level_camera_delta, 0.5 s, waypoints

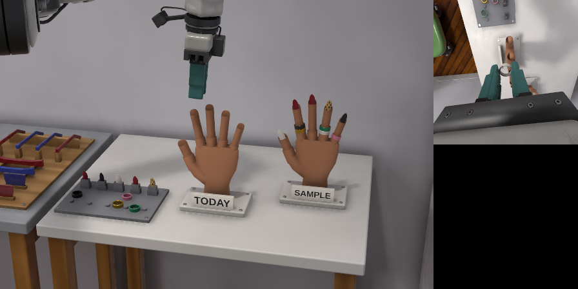R -40 460 1349, -8 100 1, 15 0 99, 22. Base. Camera 711, 0 39 92, 100 0 0

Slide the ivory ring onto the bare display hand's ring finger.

R558513498500509502490 B500500500
